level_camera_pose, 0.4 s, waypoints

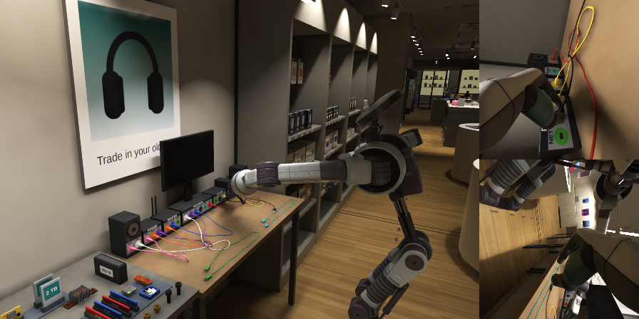R 578 696 2096, -74 66 -8, 0 -12 -99, 16, tips 21 33 153, 23 84 155, 9 54 92. L -87 776 2085, -63 65 42, -43 15 -89, 6, tips 18 -38 153, 24 -75 155, 9 -56 79. Base. Camera 835, 0 24 97, 100 -1 0
R644674774426566492500488401016t500500500i500500500m500500500 L478694771437565542457515411006t500500500i500500500m500500500 B500500500

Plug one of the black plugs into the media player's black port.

R645674774426566492500488401016 L478694772437565542457515411000t502491498i501507498m500501501
